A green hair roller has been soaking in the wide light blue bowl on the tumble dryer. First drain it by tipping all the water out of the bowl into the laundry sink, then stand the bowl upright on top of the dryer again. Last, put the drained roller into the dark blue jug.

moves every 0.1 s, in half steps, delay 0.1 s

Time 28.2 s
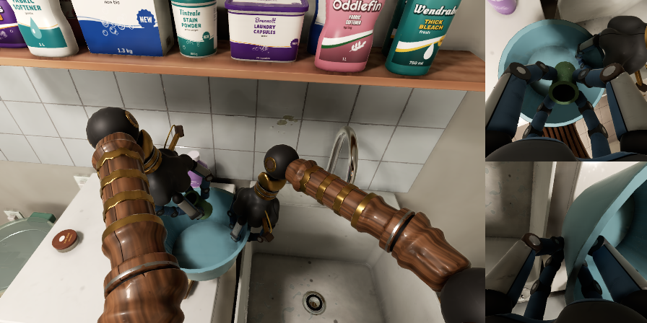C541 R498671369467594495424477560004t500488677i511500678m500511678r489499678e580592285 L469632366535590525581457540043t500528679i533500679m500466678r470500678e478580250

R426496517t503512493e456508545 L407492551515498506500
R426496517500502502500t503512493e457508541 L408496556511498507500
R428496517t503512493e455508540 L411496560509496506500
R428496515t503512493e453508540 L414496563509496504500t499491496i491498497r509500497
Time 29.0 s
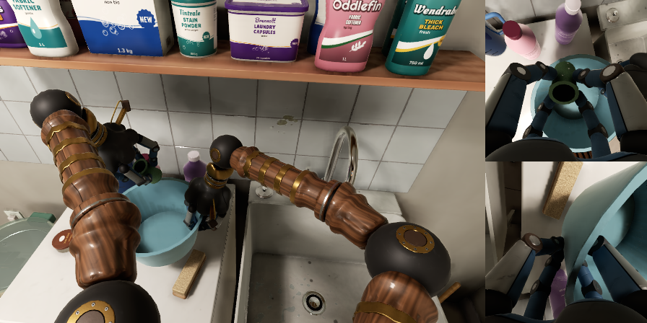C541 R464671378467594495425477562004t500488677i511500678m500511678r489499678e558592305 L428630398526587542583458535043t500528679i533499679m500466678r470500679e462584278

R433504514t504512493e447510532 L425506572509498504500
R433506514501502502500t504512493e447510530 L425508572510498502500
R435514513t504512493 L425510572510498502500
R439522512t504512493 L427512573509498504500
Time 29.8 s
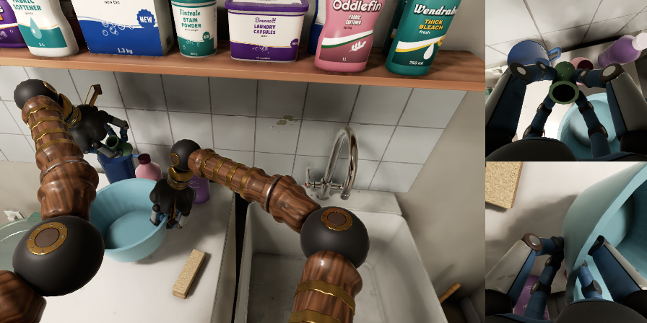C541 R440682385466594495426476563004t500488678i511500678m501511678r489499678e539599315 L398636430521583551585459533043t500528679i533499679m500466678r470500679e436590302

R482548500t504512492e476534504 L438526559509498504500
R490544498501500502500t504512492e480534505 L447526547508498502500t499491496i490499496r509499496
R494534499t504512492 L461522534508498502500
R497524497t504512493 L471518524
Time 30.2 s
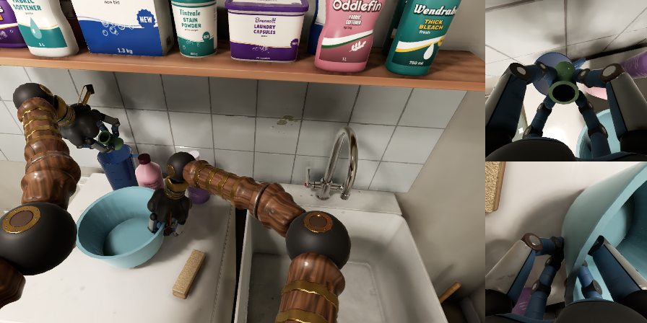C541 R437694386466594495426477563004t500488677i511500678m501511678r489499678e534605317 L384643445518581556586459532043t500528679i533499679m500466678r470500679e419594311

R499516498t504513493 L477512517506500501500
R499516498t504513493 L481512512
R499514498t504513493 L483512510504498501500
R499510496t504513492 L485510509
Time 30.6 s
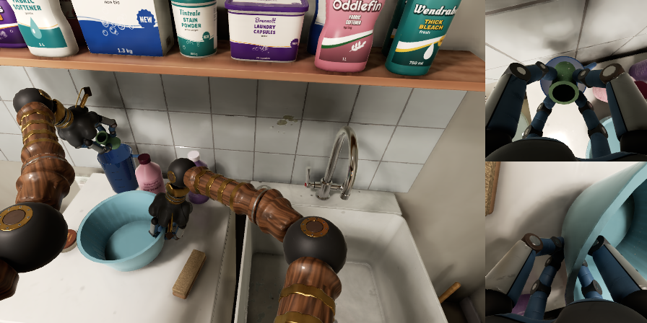C541 R437698386466594496426476563003t500488678i511500678m501511678r489499678e533607316 L380646448517580558586459531043t500528679i533499679m500466678r470500679e415595313

R501504496t504513492 L491504504
R500500498t504513492
Rt504513492
Rt504513493m493467475 L499498496
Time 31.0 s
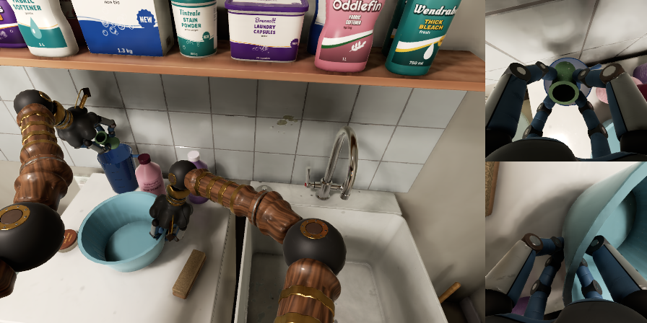C541 R437699386466594496426476563003t500488678i511500678m501511678r489500678e533609316 L379647450516579559586459531043t500528679i533499679m500466678r470500679e413596314

Rt504513493
Rt504513492
Rt504513492
Rt504513492 L499498496
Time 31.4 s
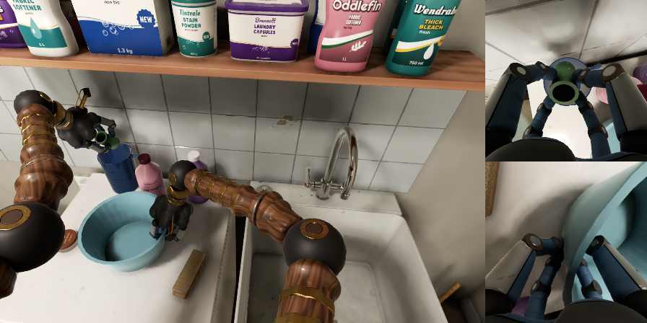C541 R437699386466594496426476563003t500488678i511500678m501511678r489500678e533609316 L379647450516579559586459531043t500528679i533499679m500466678r470500679e413596314

Rt504513492
Rt504513492
Rt504513492
Rt504513492
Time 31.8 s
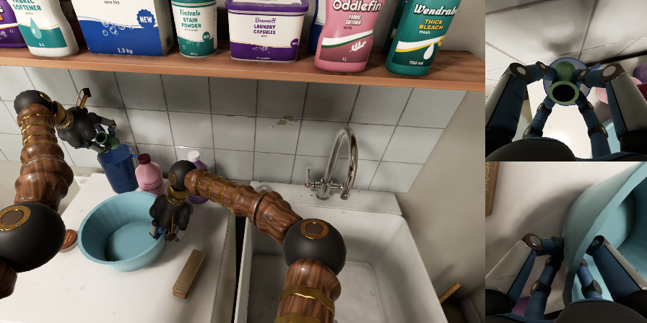C541 R437699386466594496426476563003t500488678i511500678m501511678r489500678e533609316 L379647450516579559586459531043t500528679i533499679m500466678r470500679e413596314

R499498498t502506497i482496489m496482489r516505490 L499502498
Rt500501500i499500500m500499500r501500500 L499506498498500501500
Rt500499500i501500500m500501500r499500500 L500508500
Rt500499499i501500499m500501499r498501499 L501510502496500501500
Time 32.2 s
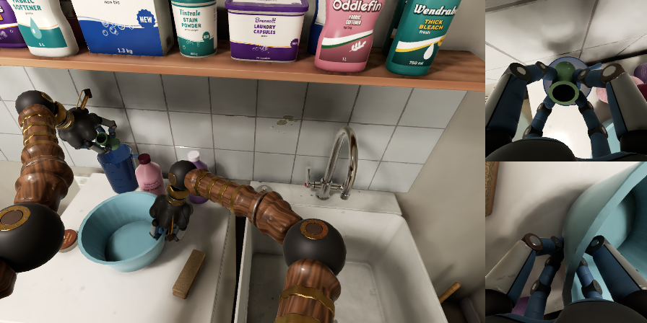C541 R437699386466594496426476563007t500486679i513501679m502513679r488499679e533609316 L379649450516580558586460532043t500528679i533499679m500466678r470500679e412597314

Rt500498499i501499499m499501499r498501499 L501512502494500501500
Rt500497499i502499499m499502499r497501499 L500512502491500502500
Rt500490501i510499500m498510500r489501501 L500514502491500502500
Rt500484501i518499500m498518500r481501501 L501514502491502502500
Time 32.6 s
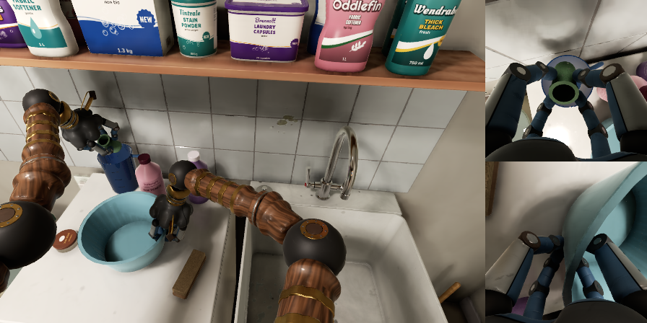C541 R437699386466594496426476563014t500482678i516500678m501516678r484499678e533609316 L380652452514584552587464534043t500528679i533499679m500466678r470500679e407598316

R501490496t500480501i520500501m499520501r478501501 L500514502493500502500
R505478497t500488501i514500501m500514501r486500501 L500512500494500501500
R509464498 L499512498494500501500
R511456499r499500500e501476502 L499512496496500501500
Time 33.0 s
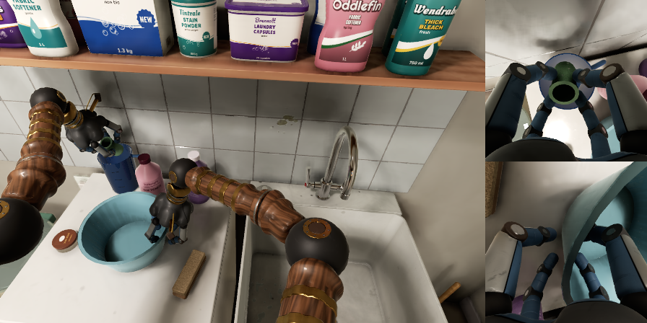C541 R438695386466594496426476563050t500465679i534500679m500534679r465500679e535607316 L380656453513587547587467536043t500528679i533499679m500466678r470500679e400598318

R514446501t500501500 L499510496498500501500
R518434500 L499508496
R523420499 L499510496
R529412501e513458497 L499510496
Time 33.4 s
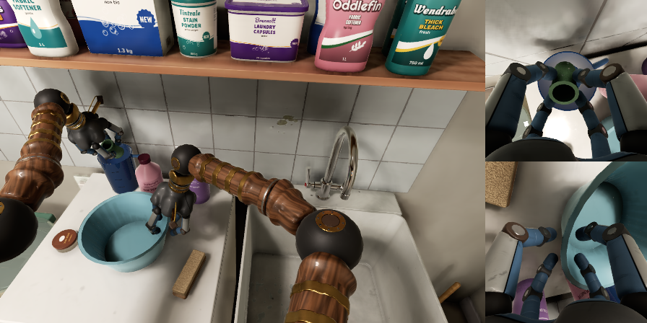C541 R442681387466594496426476563050t500465679i535500679m500535679r465500679e539599315 L380659453512588546588468537043t500528679i533499679m500466678r470500679e398599318

R540410504e520454493 L499508496
R554418505e526464488 L499508496
R563430505e526474488 L498508493
R561446505e521482489 L498508493
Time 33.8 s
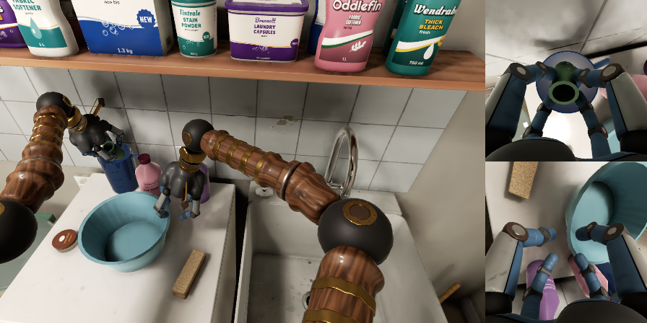C541 R452664388466594496426476563050t500465679i535500679m500535679r465500679e545590312 L380661453513588546588468537043t500528679i533499679m500466678r470500679e397600318

R550460506500500498500 L499504496t499491496i490500496
R536472503
R518482500500500500500
R506492499
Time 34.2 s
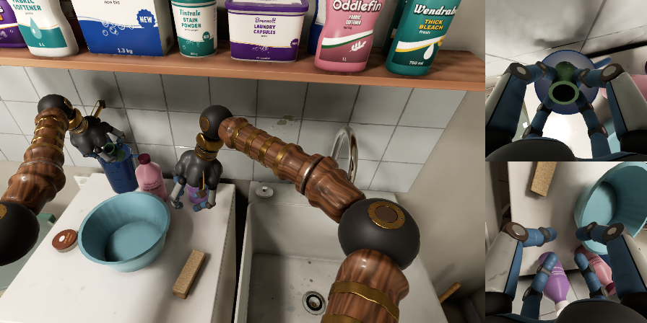C541 R462657389466594496426476563050t500465679i535500679m500535679r465500679e551586309 L380662453513588546588468537043t500528679i533500679m500466678r470500679e397601318

R500498498
hold
hold
hold
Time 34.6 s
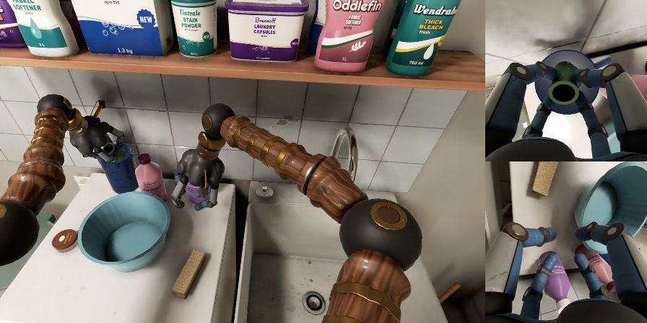C541 R463656389466594496426476563050t500465679i535500679m500535679r465500679e552586308 L380662453513588546588468537043t500528679i533500679m500466678r470500679e397601318

hold
R499498496 L498496491
hold
hold
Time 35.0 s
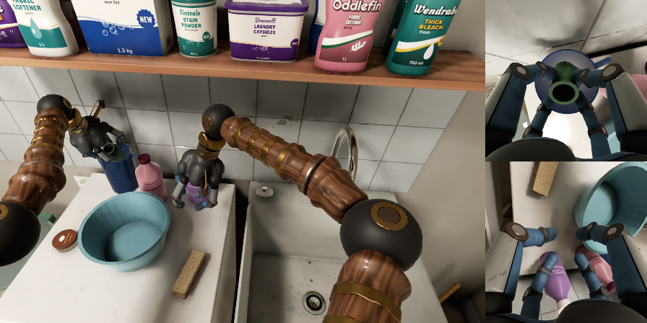C541 R463656389466594496426476563050t500465679i535500679m500535679r465500679e552586308 L380662453512588546587468537043t500528679i533500679m500466678r470500679e398601318

hold
hold
Lt499493497i493500497m500511495r507499497
Lt500498499i497500499m500504499r502500499
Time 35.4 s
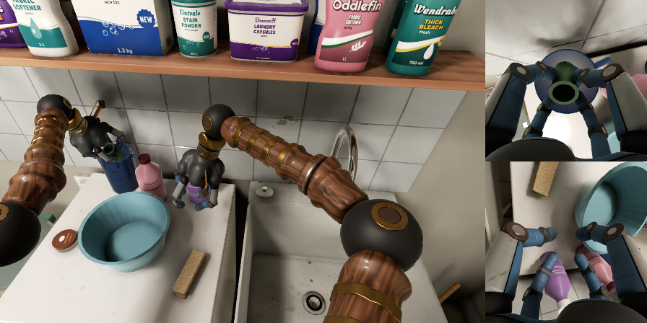C541 R463656389466594496426476563050t500465679i535500679m500535679r465500679e552586308 L380662453512588546588468537043t500528679i533500679m500466678r470500679e398601318

Lt500501500i501500500m500499500r499500500
Lt500501500i501500500m500499500r499500500
Lt500502500i502500500m500498500r498500500
Lt500502500i502500500m500498500r498500500
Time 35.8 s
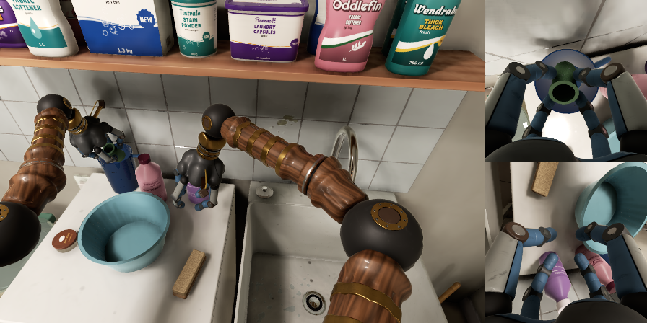C541 R463656389466594496426476563050t500465679i535500679m500535679r465500679e552586308 L380662452513588546588468537047t500530679i535500679m500463679r469500679e398601318

Lt500507500i506500500m500494500r493500500
Lt500508500r493500500
Li503500500m500496500
Lm501500500
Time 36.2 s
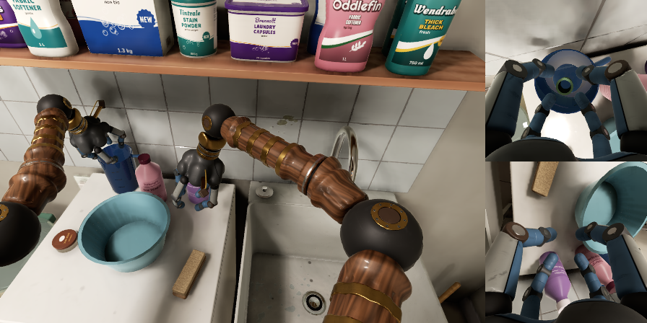C541 R463656389466594496426476563050t500465679i535500679m500535679r465500679e552586308 L380662452513588546588468537059t500537679i540500679m500459679r463500679e398601318

Lm500503500
hold
hold
L499484496
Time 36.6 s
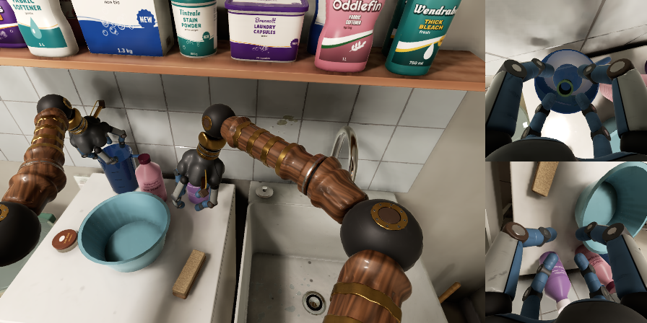C541 R463656389466594496426476563050t500465679i535500679m500535679r465500679e552586308 L380662453513588546588468537058t500539679i540500679m500461679r461500679e398601318

L499470494
L499456489
L498446483502500499500e506476499
L497444472507500498500e537478491
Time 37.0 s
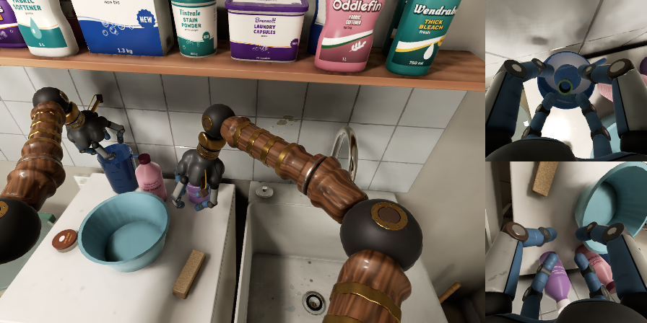C541 R463656389466594496426476563050t500465679i535500679m500535679r465500679e552586308 L380655452513588547588468536058t500539679i540500679m500461679r461500679e400598318

L497448462511500497500e560486482
L498454456513500497500
R499498498 L498460450513500497500
L495468452511500497500
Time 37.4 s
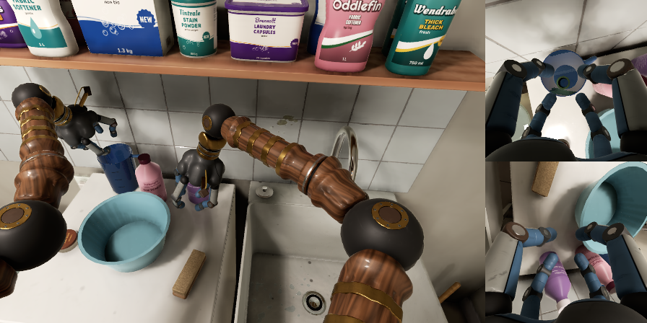C541 R463656389466594496426476563050t500465679i535500679m500535679r465500679e552586308 L380643443516582556586461532058t500539679i540500679m500461679r461500679e419594311

L495478462507500498500
L496486474504500499500
hold
hold
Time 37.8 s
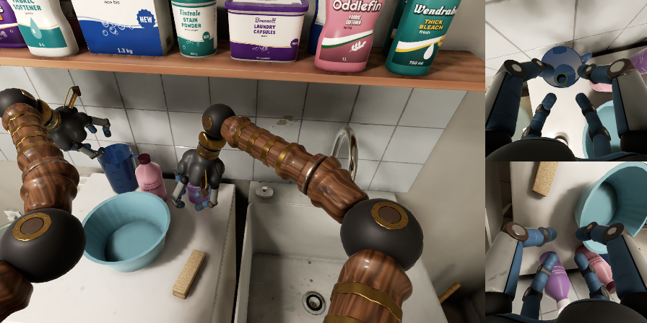C541 R463656389466594496426476563050t500465679i535500679m500535679r465500679e552586308 L380639437517579559586459530058t500539679i540500679m500461679r461500679e425593308

hold
hold
hold
hold
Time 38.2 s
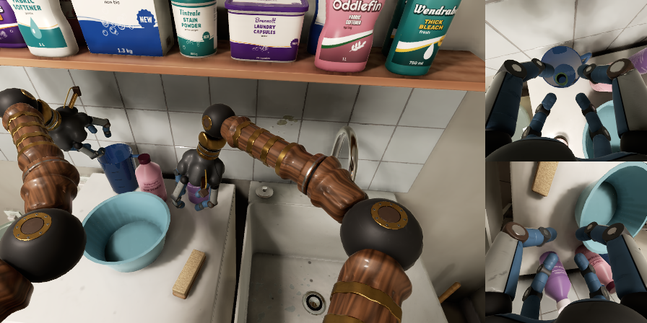C541 R463656389466594496426476563050t500465679i535500679m500535679r465500679e552586308 L380640437517579559586459531058t500539679i540500679m500461679r461500679e425594308

L498496500
hold
hold
hold
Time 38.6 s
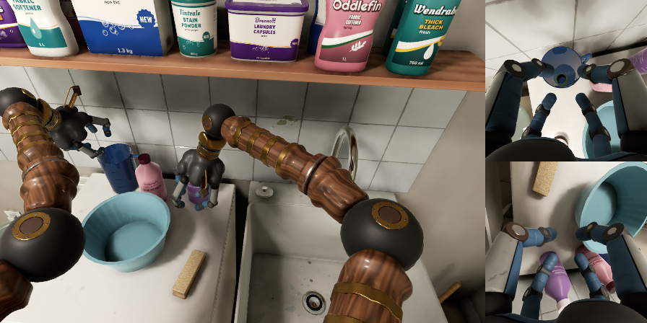C541 R463656389466594496426476563050t500465679i535500679m500535679r465500679e552586308 L380639438517579559586459531058t500539679i540500679m500461679r461500679e425593309

hold
hold
hold
hold
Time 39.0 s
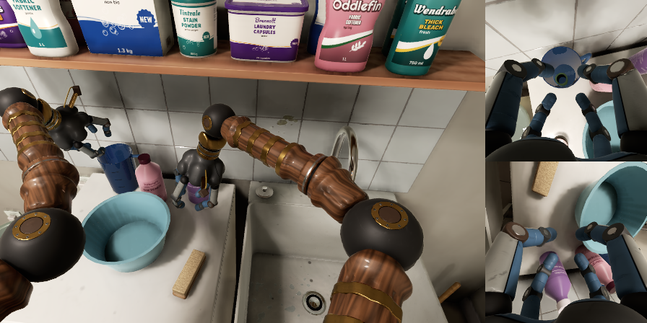C541 R463656389466594496426476563050t500465679i535500679m500535679r465500679e552586308 L380639438517579559586459531058t500539679i540500679m500461679r461500679e425593309

hold
hold
hold
hold
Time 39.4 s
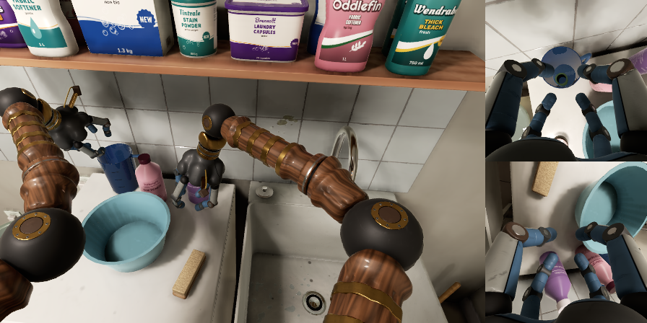C541 R463656389466594496426476563050t500465679i535500679m500535679r465500679e552586308 L380639438517579559586459531058t500539679i540500679m500461679r461500679e425593309

hold
hold
hold
hold
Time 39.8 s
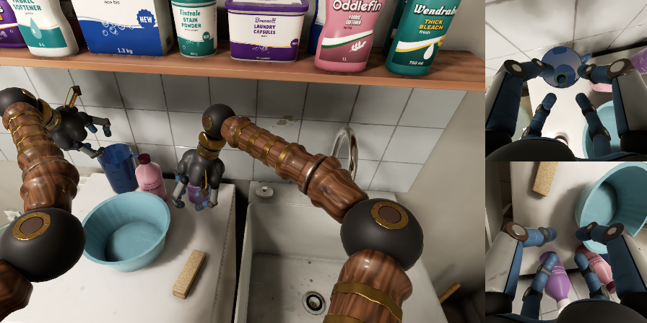C541 R463656389466594496426476563050t500465679i535500679m500535679r465500679e552586308 L380639438517579559586459531058t500539679i540500679m500461679r461500679e425593309

done
